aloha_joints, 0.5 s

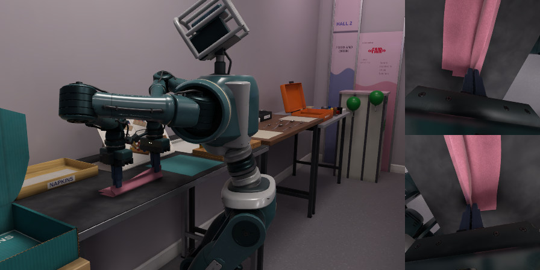R joints 102 21 -112 129 -91 69 36, 281 -46 881, -1 0 -100, 94 -34 -1, 2. L joints 100 40 -112 124 -92 73 152, 349 133 877, 0 0 -100, -93 36 0, 2. Torso joints 365. Base. Camera -184 1163 1263, 22 -96 -19, -97 -23 0
[1.746, 0.703, -1.962, 2.172, -1.612, 1.266, 2.655, 0.02, 1.787, 0.359, -1.952, 2.246, -1.593, 1.208, 0.625, 0.02, 0.365, 0.000, 0.000, 0.000]

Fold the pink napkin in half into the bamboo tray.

[1.706, 0.723, -1.997, 2.221, -1.691, 1.240, 2.702, 0.04, 1.746, 0.312, -1.978, 2.265, -1.661, 1.192, 0.709, 0.00, 0.365, 0.000, 0.000, 0.000]
